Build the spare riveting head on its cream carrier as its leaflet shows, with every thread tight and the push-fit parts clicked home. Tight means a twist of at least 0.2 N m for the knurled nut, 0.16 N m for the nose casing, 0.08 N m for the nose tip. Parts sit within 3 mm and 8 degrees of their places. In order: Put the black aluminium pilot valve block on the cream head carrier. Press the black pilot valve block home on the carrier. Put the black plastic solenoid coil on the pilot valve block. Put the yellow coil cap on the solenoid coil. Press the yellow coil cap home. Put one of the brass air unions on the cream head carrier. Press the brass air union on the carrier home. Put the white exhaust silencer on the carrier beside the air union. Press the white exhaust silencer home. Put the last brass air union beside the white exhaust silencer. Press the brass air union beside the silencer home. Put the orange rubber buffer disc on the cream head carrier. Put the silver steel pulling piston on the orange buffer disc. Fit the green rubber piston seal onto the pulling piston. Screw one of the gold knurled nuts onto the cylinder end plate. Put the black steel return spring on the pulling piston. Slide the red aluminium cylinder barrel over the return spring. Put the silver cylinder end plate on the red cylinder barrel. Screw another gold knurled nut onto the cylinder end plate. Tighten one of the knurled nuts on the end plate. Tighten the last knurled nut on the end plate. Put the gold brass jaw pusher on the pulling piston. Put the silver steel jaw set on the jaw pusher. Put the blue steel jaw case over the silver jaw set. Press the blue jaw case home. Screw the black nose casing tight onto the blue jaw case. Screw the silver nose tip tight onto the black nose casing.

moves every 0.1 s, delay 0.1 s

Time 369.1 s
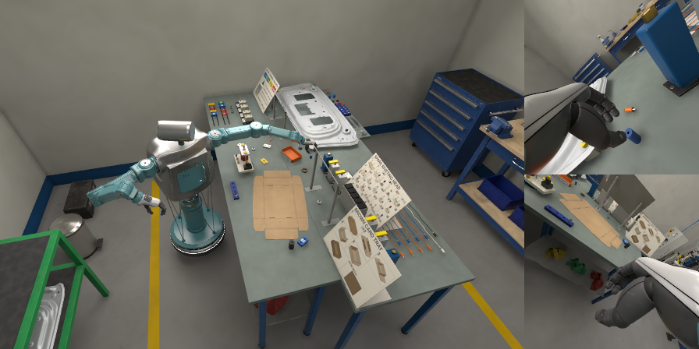C544 R366808495500600500600500501040t515519624i524574625m507574625e286797514 L602853679523597509409525467028t515475625i524432626m506432625e497804679

L500519499
L500523499
L500520500t500496500i500503500m500502500
L500515500t500494500i500506500m500504500
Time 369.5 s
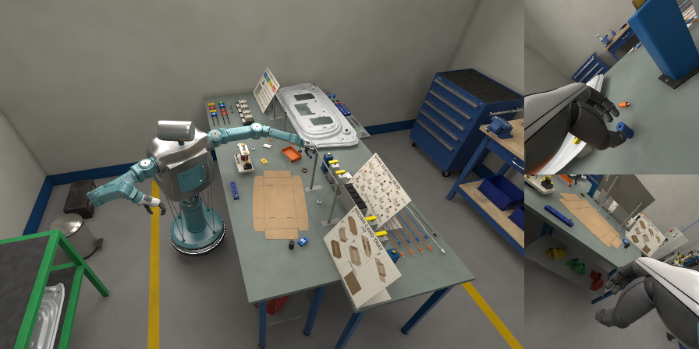C544 R367808495500600500600500501040t515519624i524574625m507574625e286797514 L602861678523597509409525467026t515474625i524433626m506432625e497807677

L500510500t500494500m500504500
L500505500t500495500i500506500m500505500
Lt500496500m500505500
L500501500t500499499i500501499m500499500
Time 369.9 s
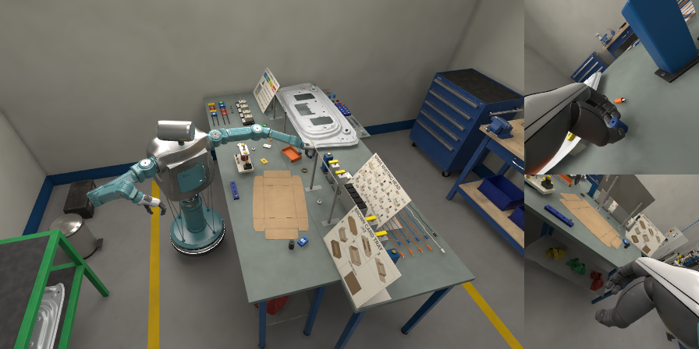C544 R366808495500600500600500501040t515519624i524574625m507574625e286797514 L602863678523597509409525467014t515468625i524439626m506439625e497808676

Lt500495498i499503498m500500499
Lt501493498m500501499
hold
hold
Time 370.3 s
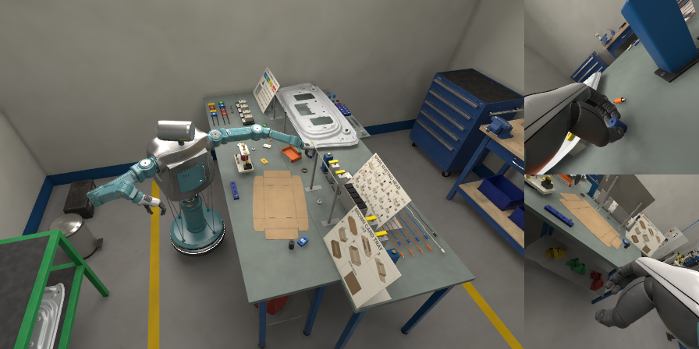C544 R366808495500600500600500501040t515519624i524574625m507574625e286797514 L602864679523597509409525467013t515466624i524439625m506438625e497808676

Li499504499
Lt500497499
L500500501
hold
Lt501496499i500503500
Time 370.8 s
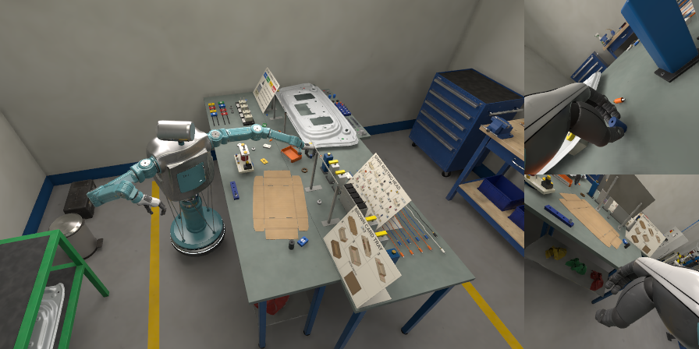C544 R366808495500600500600500501040t515519624i524574625m507574625e286797514 L602863679523597509409525467013t515467624i523439625m506438625e497808676

hold
hold
hold
L500496500
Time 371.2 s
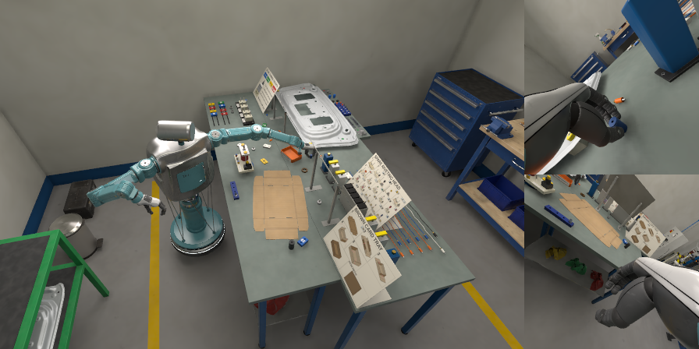C544 R366808495500600500600500501040t515519624i524574625m507574625e286797514 L602864679523597509409525467013t515467624i524439626m506438625e497808676

L500491500
L499483498
L497477494500501500500
L493472486500504500500
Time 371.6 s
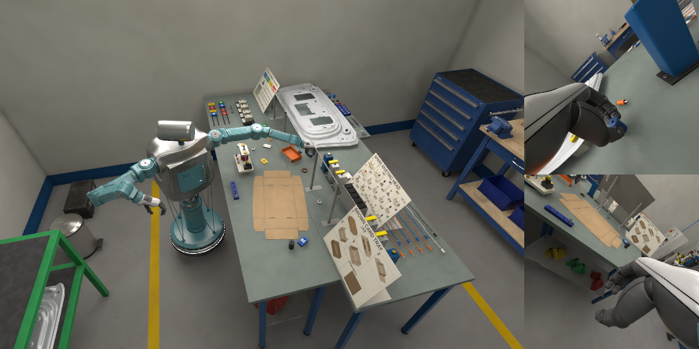C544 R367808495500600500600500501040t515519624i524574625m507574625e286797514 L601859678523597509409525467013t515467624i524439626m506438625e496806679

L489472478500507500500
L484474468500509500500
L480477460500511500500t501495499i499504499m500502500
L476480456500514500500t501494498m500502499
